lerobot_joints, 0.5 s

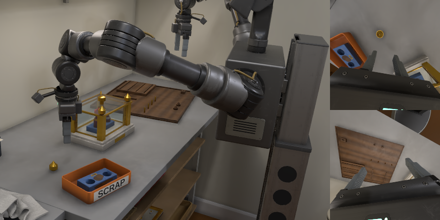R joints 156 41 -119 128 -75 48 143, 366 -285 1082, 0 0 -100, -46 89 0, 110. L joints 119 34 -125 89 -73 24 -8, 573 335 902, 0 0 -100, 52 -86 0, 46. Torso joints 603. Base. Camera 40 1338 1423, 21 -91 -35, -96 -25 8
{"right_j1.pos": 155.9, "right_j2.pos": 41.0, "right_j3.pos": -119.2, "right_j4.pos": 127.9, "right_j5.pos": -75.0, "right_j6.pos": 47.9, "right_j7.pos": 143.2, "right_grip.pos": 100, "left_j1.pos": 118.8, "left_j2.pos": 34.3, "left_j3.pos": -124.8, "left_j4.pos": 88.7, "left_j5.pos": -72.9, "left_j6.pos": 24.0, "left_j7.pos": -8.2, "left_grip.pos": 42, "t1.pos": 603.2, "forward.pos": 0.0, "left.pos": 0.0, "turn_left.pos": 0.0}

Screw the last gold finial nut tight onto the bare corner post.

{"right_j1.pos": 155.8, "right_j2.pos": 41.0, "right_j3.pos": -119.3, "right_j4.pos": 128.0, "right_j5.pos": -74.9, "right_j6.pos": 47.8, "right_j7.pos": 143.3, "right_grip.pos": 100, "left_j1.pos": 112.5, "left_j2.pos": 37.3, "left_j3.pos": -124.7, "left_j4.pos": 82.1, "left_j5.pos": -71.8, "left_j6.pos": 20.5, "left_j7.pos": 14.0, "left_grip.pos": 42, "t1.pos": 603.7, "forward.pos": 0.0, "left.pos": 0.0, "turn_left.pos": 0.0}
